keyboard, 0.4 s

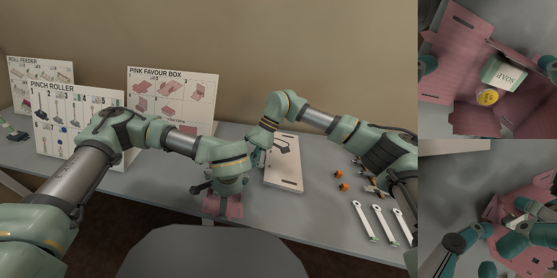R 125 458 367, -41 85 -33, -66 -53 -53, 10, tips 0 0 147, 17 9 108, -17 10 108. L 51 479 281, 5 96 26, -78 -13 62, 123, tips 0 70 147, 60 -34 147, -60 -35 146. Base. Head 3 42. Camera 514, 0 67 74, 100 0 0

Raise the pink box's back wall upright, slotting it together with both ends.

R> d2 f27 w18 L> x1
